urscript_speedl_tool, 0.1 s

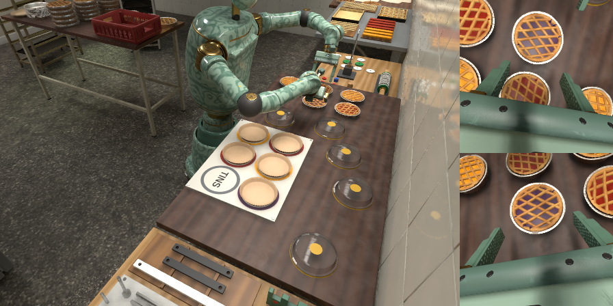R 396 714 1215, 33 70 63, 90 -2 -45, 110. L 461 682 1349, -21 87 -45, -90 0 44, 80. Base. Camera 790, 0 66 75, 100 0 0

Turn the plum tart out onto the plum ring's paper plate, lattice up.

speedl(in_tool([-0.069, -0.004, 0.101, 0.00, 0.00, 0.00]), a=5) # right
rq_move(0) # right
speedl(in_tool([-0.058, 0.005, 0.151, 0.00, 0.00, 0.00]), a=5) # left
rq_move(70) # left
set_base([0.000, 0.000, 0.00])
